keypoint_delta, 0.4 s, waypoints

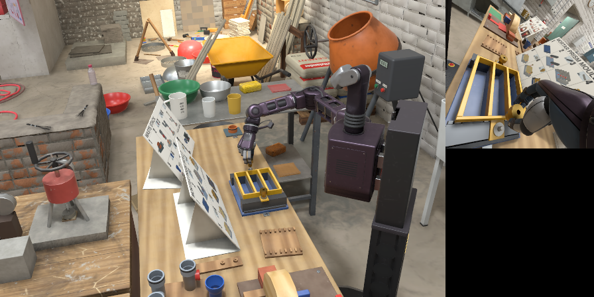R 62 907 1545, 0 100 0, -40 0 -92, 22, tips 13 21 104, 20 56 105, 6 56 105, -8 35 47, -18 35 43. Base. Camera 1031, -3 48 88, 100 6 0

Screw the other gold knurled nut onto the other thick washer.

R499499497495499486507499513t503524492i499491498m499488495r500500500l500500500 B508488493
